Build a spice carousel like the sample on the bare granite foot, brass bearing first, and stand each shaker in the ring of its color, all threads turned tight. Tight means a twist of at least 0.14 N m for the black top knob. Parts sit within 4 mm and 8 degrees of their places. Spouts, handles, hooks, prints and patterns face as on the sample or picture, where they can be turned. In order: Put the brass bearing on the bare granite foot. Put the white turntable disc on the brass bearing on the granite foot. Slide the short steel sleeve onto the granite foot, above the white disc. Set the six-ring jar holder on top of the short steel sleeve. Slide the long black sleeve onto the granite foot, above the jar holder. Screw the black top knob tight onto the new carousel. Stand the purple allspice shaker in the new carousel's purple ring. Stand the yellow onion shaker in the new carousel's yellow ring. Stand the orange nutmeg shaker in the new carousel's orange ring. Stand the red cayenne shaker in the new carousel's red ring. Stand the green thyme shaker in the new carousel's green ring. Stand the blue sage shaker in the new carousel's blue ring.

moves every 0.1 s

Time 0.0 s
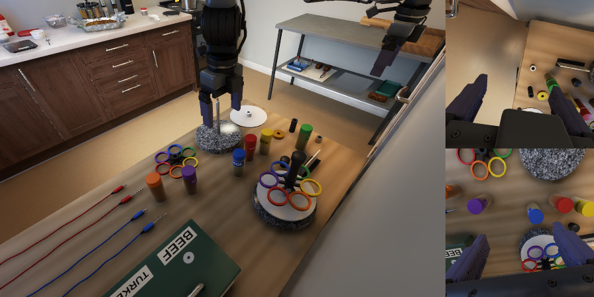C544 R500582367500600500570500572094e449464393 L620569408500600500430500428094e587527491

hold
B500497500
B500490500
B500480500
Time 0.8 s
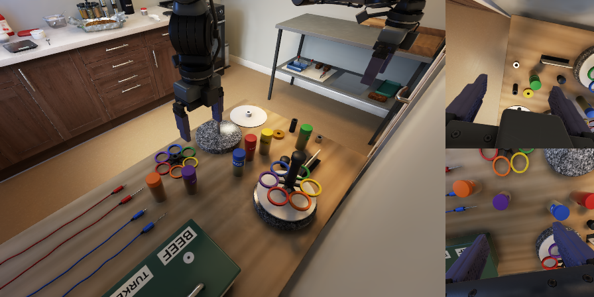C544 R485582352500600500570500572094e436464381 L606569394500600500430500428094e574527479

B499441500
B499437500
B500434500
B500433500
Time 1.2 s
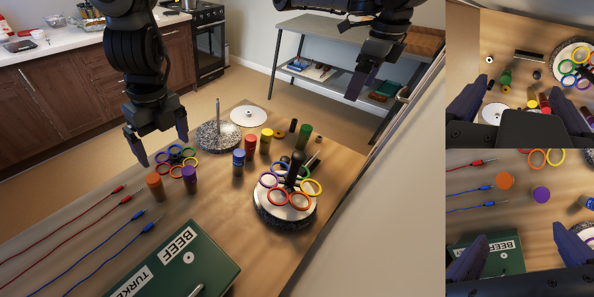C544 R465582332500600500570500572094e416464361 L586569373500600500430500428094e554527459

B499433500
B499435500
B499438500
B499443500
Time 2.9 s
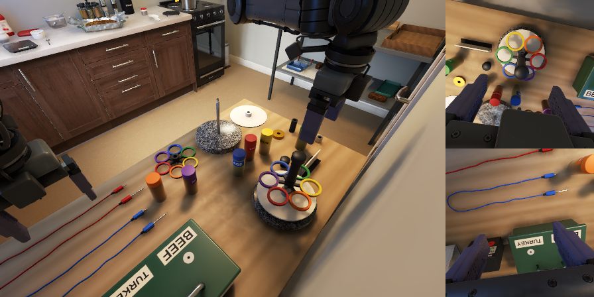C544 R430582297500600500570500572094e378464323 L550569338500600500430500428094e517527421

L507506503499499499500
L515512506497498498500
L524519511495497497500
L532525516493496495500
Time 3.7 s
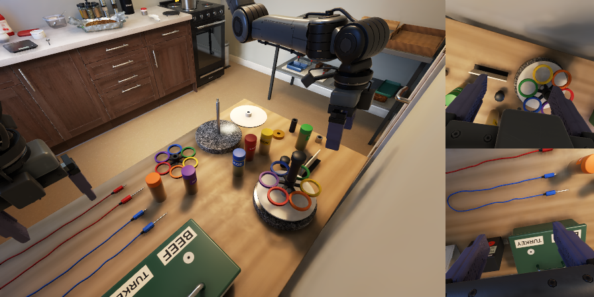C544 R429582297500600500570500572094e378465323 L575588353515597483437496422094e522546440

L542532549490498488500e505534556
L536528553490499487500e501532562
L529522555491502487500e499527566
L520516555491505487500e497522568
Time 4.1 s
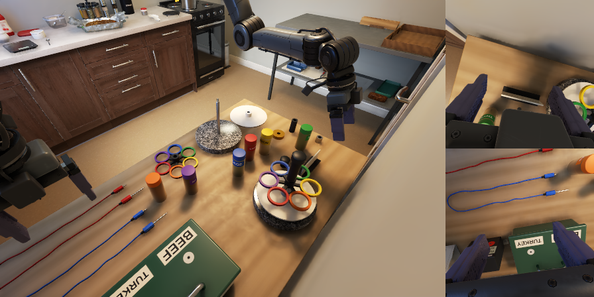C544 R430582297500600500570500572094e378464323 L592601375533589469437497422094e524560466

L509510552492508488500e496515569
L498506548493510490500e495508568
L488501543494512491500e494502565
L479499537495514493500e494497561
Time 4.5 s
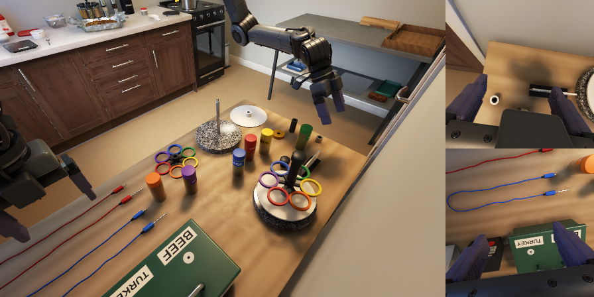C544 R430582297500600500570500572094e378464323 L592603397541579454426500433094e522564497

L472498531496515495500e495492554
L469497525497515497500e496489547
L467497521498514499500e498488539
L469498517499512500500e499488532
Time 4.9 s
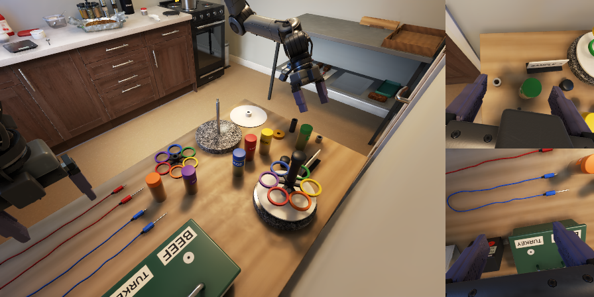C544 R430582297500600500570500572094e378465323 L580602408534575443414501449094e521559519

L473498513499510501500e499489524
L479498509500508501500e499492517
L488499506500505501500e500495509
L495500502e501498504
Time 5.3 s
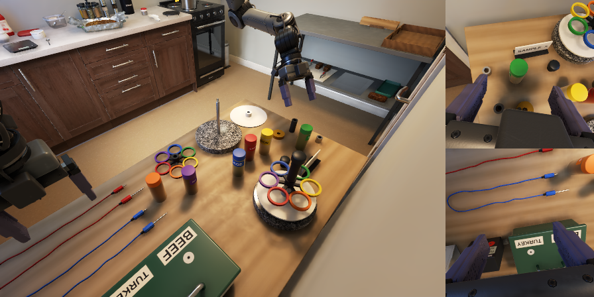C544 R429582297500600500570500572094e378464323 L569601414525575438407500462094e521556527

hold
hold
hold
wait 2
R499500500
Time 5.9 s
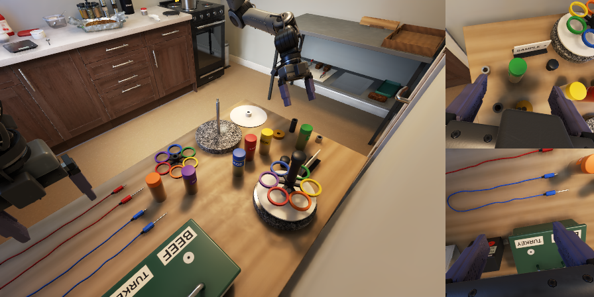C544 R430582297500600500570500572094e378464323 L569601414525575438407499462094e521556527

R496499499500498500500
R492498497500496499500
R488497496500495498500
R485497496500493498500
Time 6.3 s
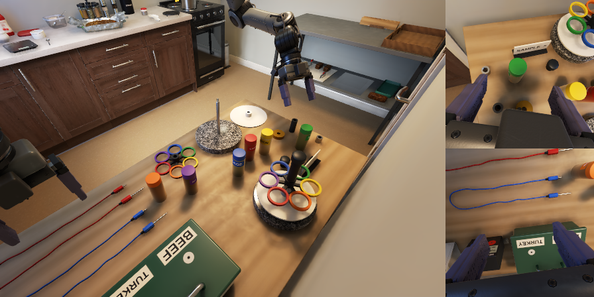C544 R425581296502600500565499576094e374465325 L569601414525575438407499462094e521556527

R482498497500490498500
R481499499501488497500e472511509
R482502502501485496500e470516510
R484505507502483495500e471519511
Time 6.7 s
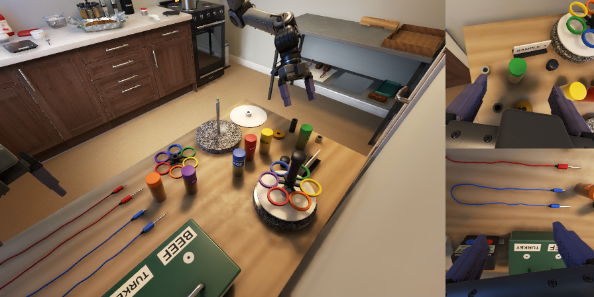C544 R417581296507600502548495588094e363469329 L569601414525575438407499462094e521555527

R489508511502481493500e470523513
R494512515502478491500e473528513
R503515520502476490500e477534512
R511516524502474489500e483538511
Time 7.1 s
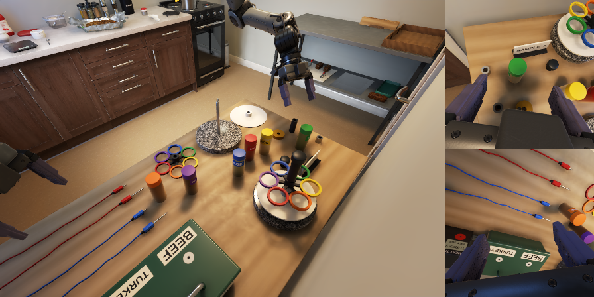C544 R416586302518598509519488597094e351482334 L569601414525575438407499462094e521555527

R520516528502471487500e489541511
R528515531501470485500e494541508
R536513532499469484500e501543506
R542509532498469483500e507542504
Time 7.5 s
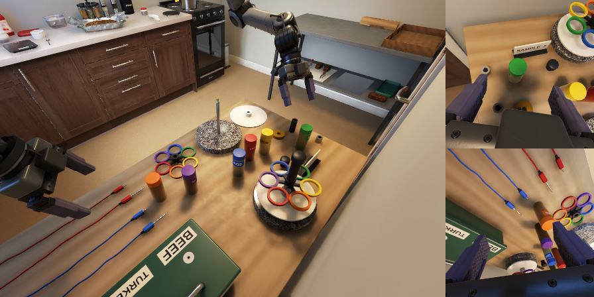C544 R428592315532592521472489595094e348500338 L569601414525575438407499462094e521556527

R544507534498469483500e513539501
R545503533497470483500
R545499531496472483500
R541496529495474485500
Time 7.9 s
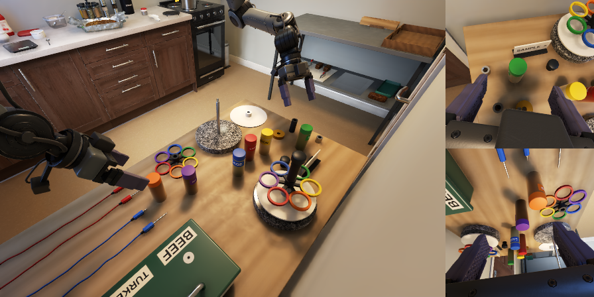C544 R451594331543583535428508569094e355517338 L569601414525575438407499462094e521556527

R536495525495477486500
R531494522496481488500
R525494518497485490500
R518495513497489493500
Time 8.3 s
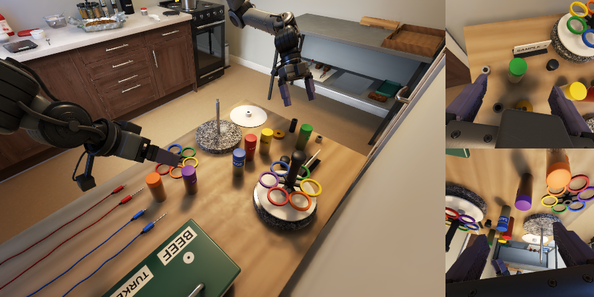C544 R464591340546578542415526546094e363525337 L569601414525575438407499462094e521556527

R510497508498493496500
R504499503500497498500
hold
hold
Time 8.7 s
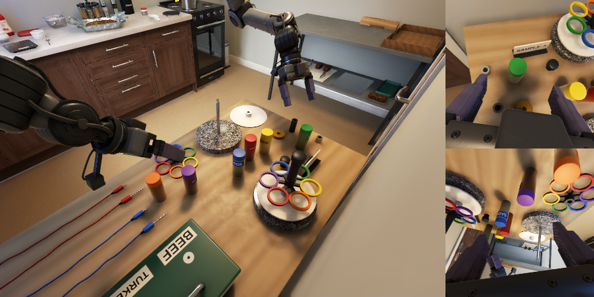C544 R465590341546577543414528542094e365526337 L569601414525575438407499462094e521556527

L496511501500501500468
L491524501500503500500
L486538502501504500500
R500500500 L484546502501504500500
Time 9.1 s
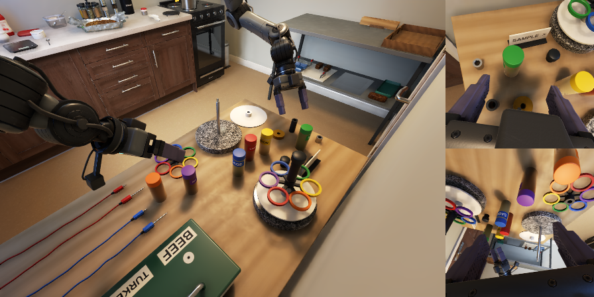C544 R465590341547577543414528542094e365526337 L565614414522575438406500467081e518557527

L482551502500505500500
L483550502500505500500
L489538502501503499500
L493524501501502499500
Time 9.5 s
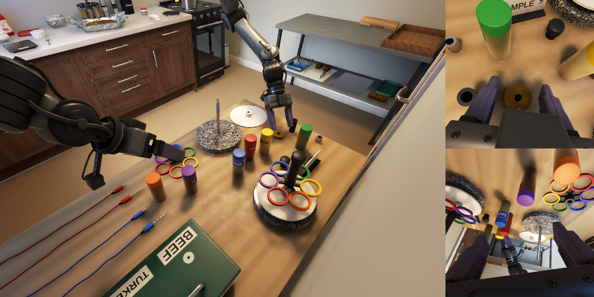C544 R465591341547577543414528542094e365526337 L558633415518575437404500472062e513560525

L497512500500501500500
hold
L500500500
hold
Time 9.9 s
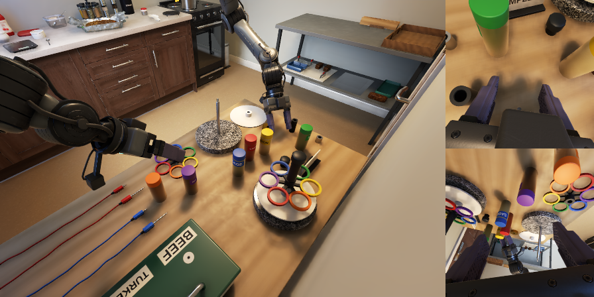C544 R465591341547577543414528542094e365526337 L558635415518575437404500473062e512560525

L499500501
L496498505
L491496511
L484498519
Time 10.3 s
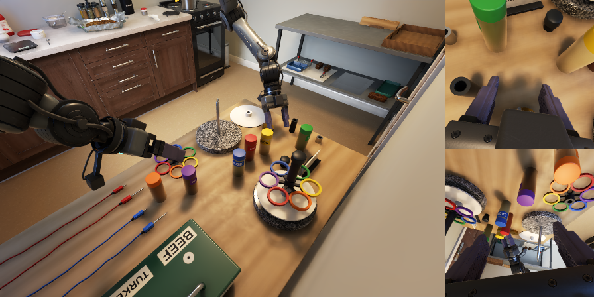C544 R465590341547577543414528542094e365526337 L555633418518575437404500473062e511559527

L479500523
L482502519
L489503512
L496502505
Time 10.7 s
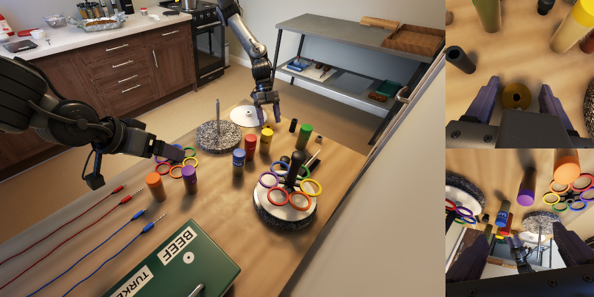C544 R465591341547577543414528542094e365526337 L549634426518575437404500473062e506556535

hold
hold
hold
L500508500
L500515500
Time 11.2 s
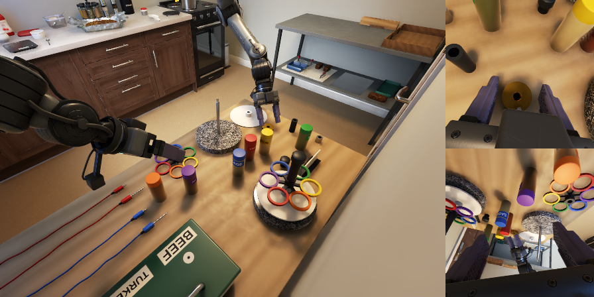C544 R465591341547577543414528542094e365526337 L549635426518575437404500473062e506556535

L500514499
L500510500
L500506500
hold
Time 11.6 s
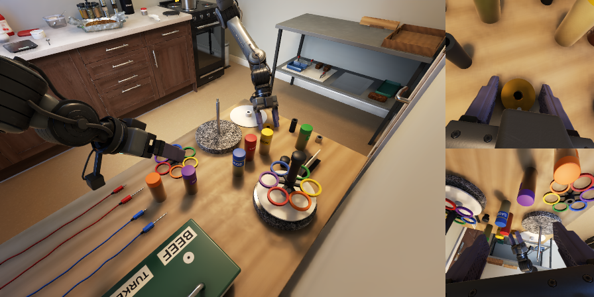C544 R465591341547577543414528542094e365526337 L549641426518575437404500473062e506558533

hold
L500500501500500500460
L500500501500500500460
L500500500500500500460
hold
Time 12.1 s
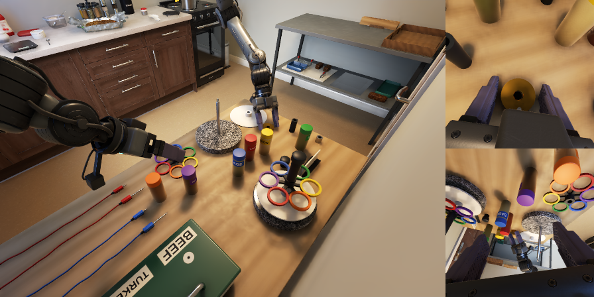C544 R465591341547577543414528542094e365526337 L549641426518575437404500473062e506558533

hold
hold
L500500500500500500460
L500500500500500500490
L500500500500500500490
L500500500500500500490
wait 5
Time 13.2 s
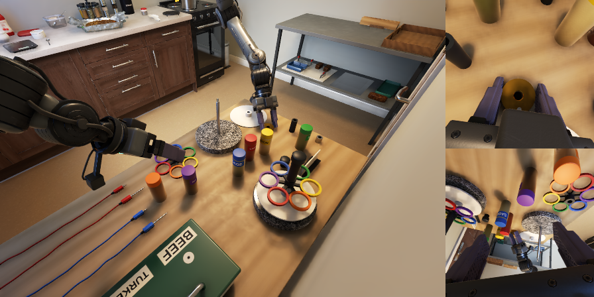C544 R465591341547577543414528542094e365526337 L549641426518575437404500473049e506558533

R498504506499497501460 L498489499
R497509514498494503460 L495477498500501500500
R496517522497491505460e510500495 L487466496500504500500
R494524527496489507500e513502495 L477459493500507500500
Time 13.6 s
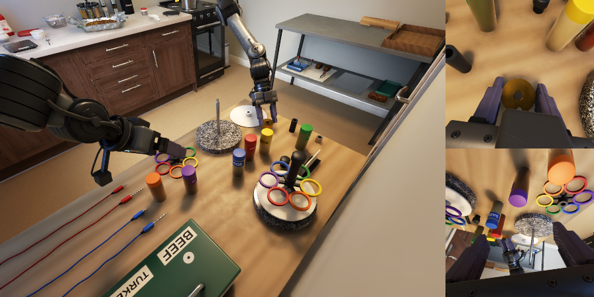C544 R464595347539580545410525534094e368527336 L546632425516575436403500475049e506555536

R492527528496488507500e515507497 L469459491500509500500
R492528529496488507460e517509498 L465461490500510500500
R492528528495488507500e519508498 L464462489500510500500
R493528528495487506500e520508498 L464462489500510501500
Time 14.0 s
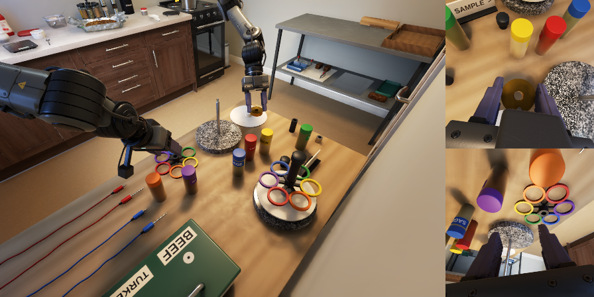C544 R461607359522586545403517515049e375530335 L531614421507576435401501489049e508551541

R493528528494487506500e522509498 L464462489500510501500
R493528528494487506500e523509499 L464462489499511500500
R493527528494487505500e523512502 L464463489499511500500
R493528528493487505500e525513504 L463465489500511500500
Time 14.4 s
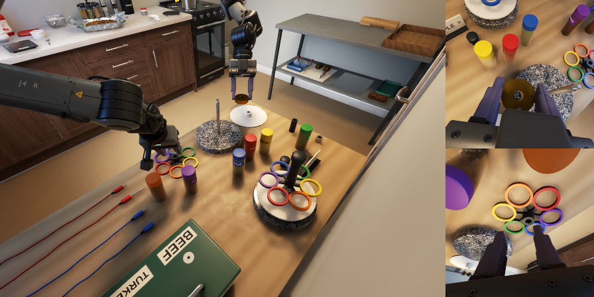C544 R458619372506591540401509494040e385535335 L515597417497575434400500505049e512551540

R494529527493487505500e527513504 L458473488500512501500
R494528525493487504500e525514507 L456483487500512501500
R495522519495490503500 L464497489500510500500
R496515513497494502500 L477505493500507500500
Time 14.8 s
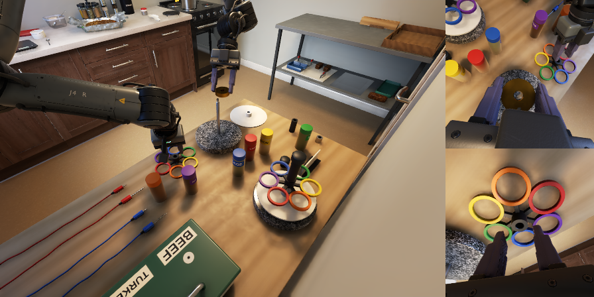C544 R456631383493595532403501476040e396541337 L497590412486576436402500522049e513556532

R498508506498497501500 L489505497
L497502499
R500500500
hold
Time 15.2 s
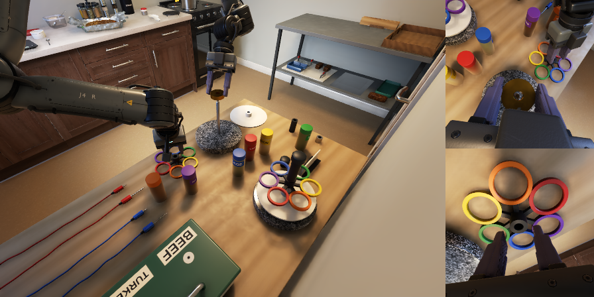C544 R455633384492595530404500473040e397542338 L494591411484576437403500524049e512557531

hold
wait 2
L501500501
hold
hold
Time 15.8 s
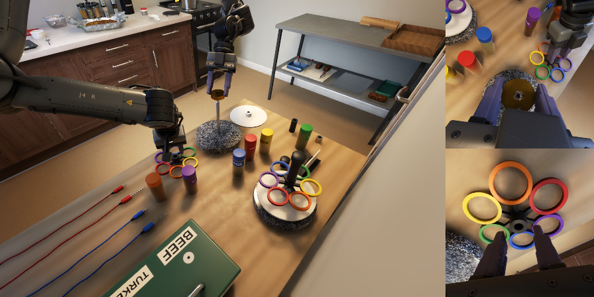C544 R455633384492595530404500473040e397542338 L495592412484576437403500524049e512557531

hold
L500504500
L499510500
L499515500
L500519500
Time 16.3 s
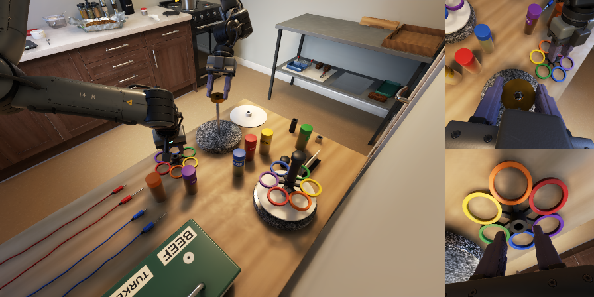C544 R455633384492595530404500473040e397542338 L494596412484576437403500524049e509557532

L500532500
L500545500500500500500
L500550500
L501551500
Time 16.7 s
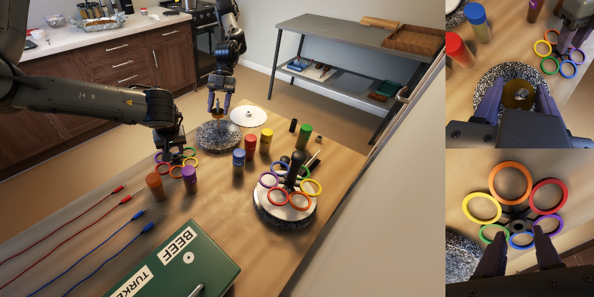C544 R455633384492595530404500473040e397542338 L494613411484576437403500525049e503558533

L500551501
L500547501
L500531500
L501515500500500500513
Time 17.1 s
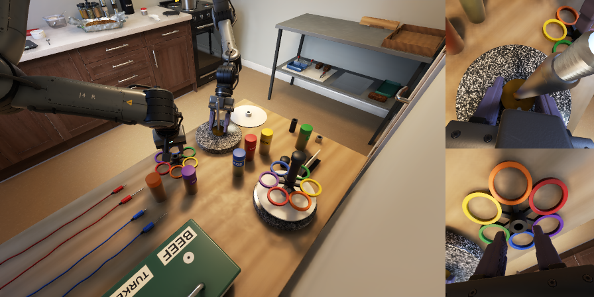C544 R455633384492595530404500473040e397542338 L494633411484575436403500525049e500560530

L500505500
hold
hold
hold
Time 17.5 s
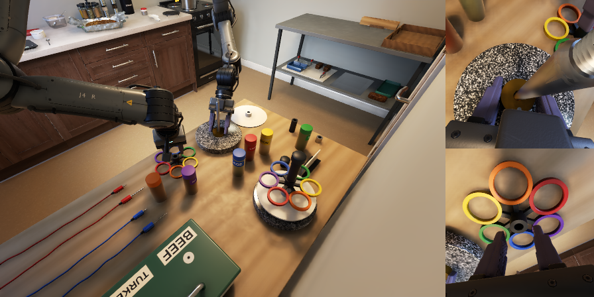C544 R455633384492595530404500473040e397542338 L494634411484575436403500525051e500560530

hold
hold
hold
L503494509500503500500
L506489519500506500480
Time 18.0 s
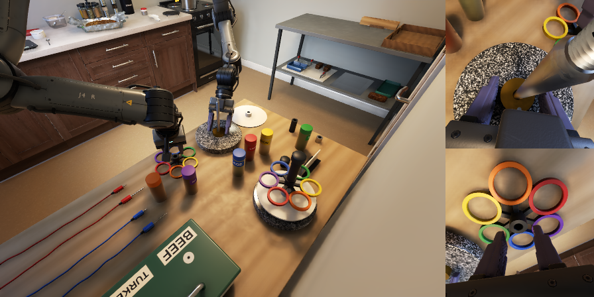C544 R455633384492595530404500473040e397542338 L495633413483575437404500526062e501560531

L514491532500509500500
L520494539500513500500
L526497541500514500500
L529499539500514500500
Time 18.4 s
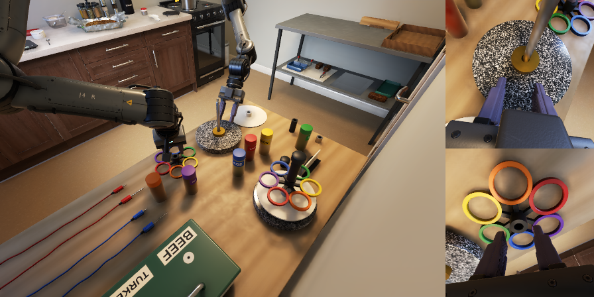C544 R456633384492595530404500473040e397542338 L503630428472576441409500542042e514550540

R500500500 L532501537500514500500
L535501534500515500500
L536503533500515500500
L535503530500513501500
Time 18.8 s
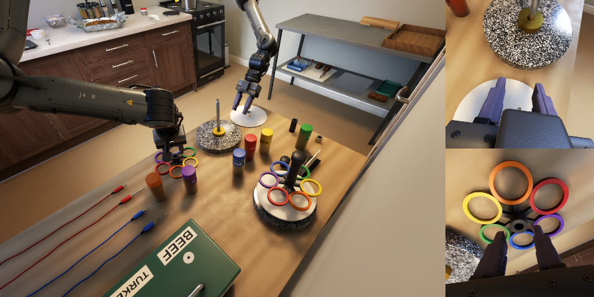C544 R456633384492595530404500473040e397542338 L519631444460575448421501561042e528541542

L527504523501510501500
L518504515501507500500
L508503507500504500500
hold
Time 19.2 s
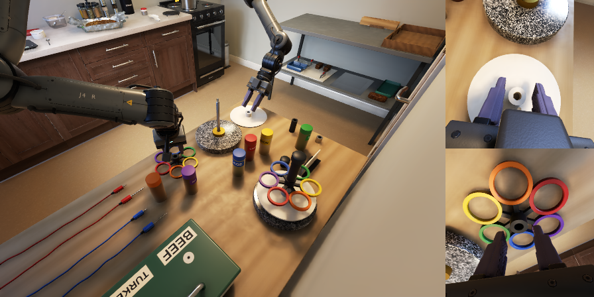C544 R456633384492595530404500473040e397542338 L527632451454575453428500570042e534538540

L500500500
hold
L500501500
L499510500
L499518499
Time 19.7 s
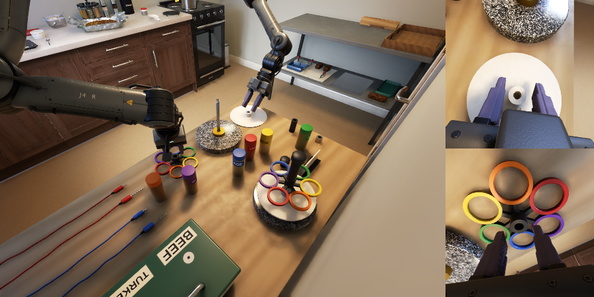C544 R456633384492595530404500473040e397542338 L527634451454575453429500570042e534539539

L499516498
L499511500
L500506501
hold
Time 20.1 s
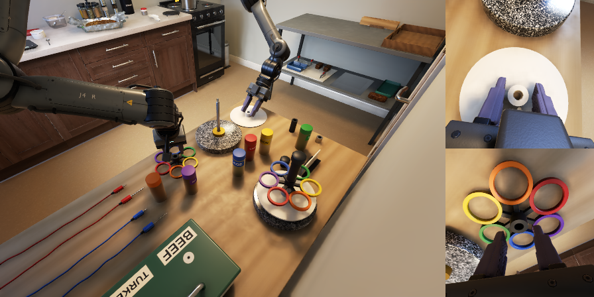C544 R456633384492595530404500473040e397542338 L527639451454575453429500570042e533542537

hold
L500500500500500499460
L500500500500500500460
L500500500500500500460
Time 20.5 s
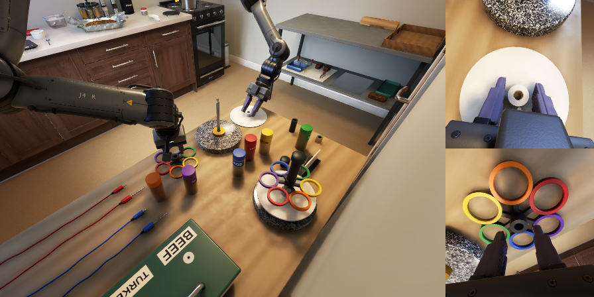C544 R456633384492595530404500473040e397542338 L527639451454576453429500570042e533542537

hold
L500500500500500500467
hold
hold
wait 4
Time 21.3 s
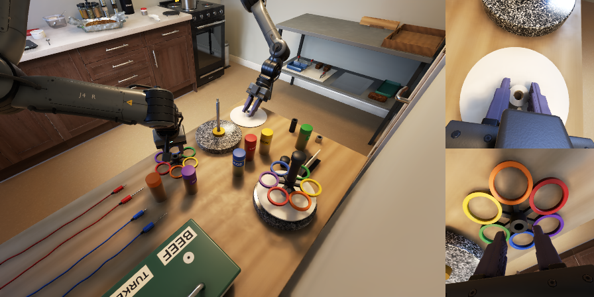C544 R456633384492595530404500473040e397542338 L527639451454575453429500570030e533542537

L499488499
L497475497
L494463492e502487512
L489454486
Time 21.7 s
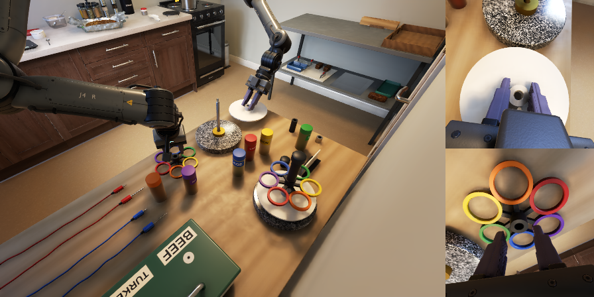C544 R456633384492595530404500473040e397542338 L525627448454576453428500570030e534538540

L485451482
L484451481
L483452480
L483452480
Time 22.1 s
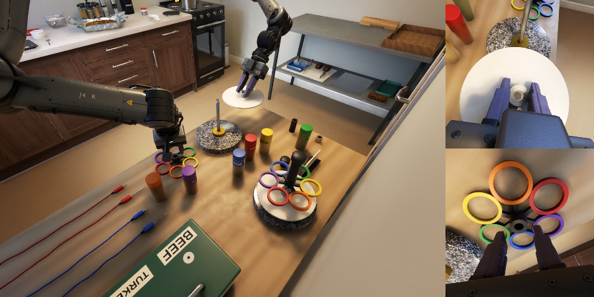C544 R455633384492595530404500473040e397542338 L518605440455576453428500570030e537533543

L483453479
L481456476
L475468469
L469482463
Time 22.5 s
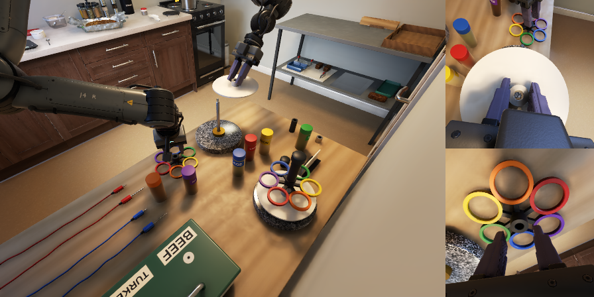C544 R456633384492595530404500473040e397542339 L508589428454576453428500570030e540536536

L466493459
L467501460
L474504470e500519466
L483505481e502508479
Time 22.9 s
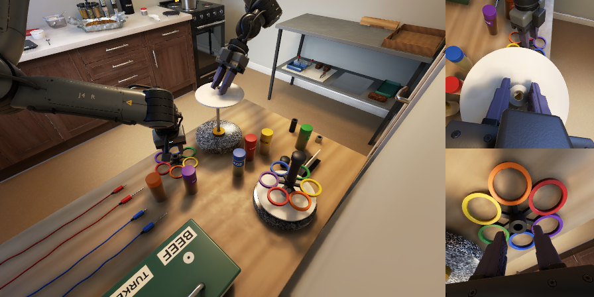C544 R455633384492595530404500473040e397542338 L494589413454576453429500570030e538549518

L493503492
hold
hold
hold
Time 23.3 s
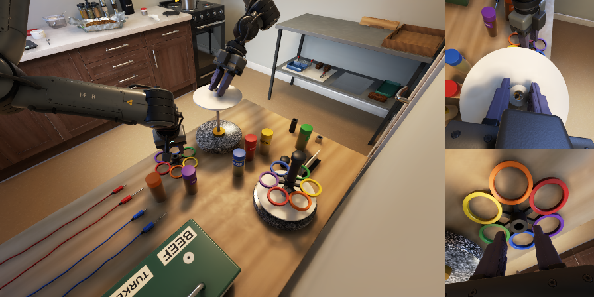C544 R456633384492595530404500473040e397542339 L493590412454575453429500570030e538550516

L501504500
L501510500
L500515500
L500520500
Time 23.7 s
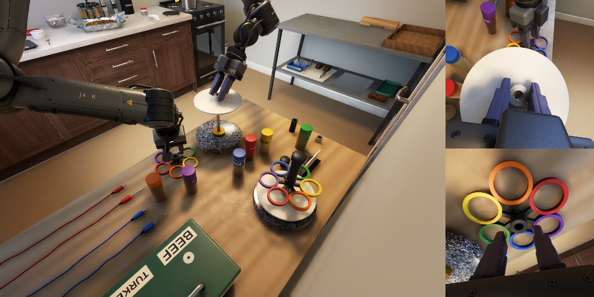C544 R456633384492595530404500473040e397542338 L493595412454575453429500570030e537551517

L500530500
L501541500
L500545500
L501545500
